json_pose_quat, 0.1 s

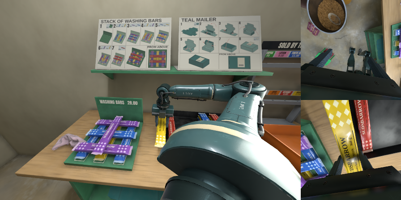R 292 -489 125, 1 -1 -100, -89 -45 0, 47. L 423 228 361, 0 0 -100, 0 -100 0, 110. Base. Head -55 26. Camera 82 -75 507, 52 -74 -44, -82 -57 0
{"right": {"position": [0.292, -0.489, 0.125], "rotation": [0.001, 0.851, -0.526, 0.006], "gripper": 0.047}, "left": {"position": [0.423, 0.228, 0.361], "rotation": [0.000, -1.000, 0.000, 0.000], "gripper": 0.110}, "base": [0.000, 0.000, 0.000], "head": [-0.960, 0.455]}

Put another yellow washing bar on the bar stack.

{"right": {"position": [0.332, -0.446, 0.126], "rotation": [-0.003, 0.852, -0.523, 0.005], "gripper": 0.037}}
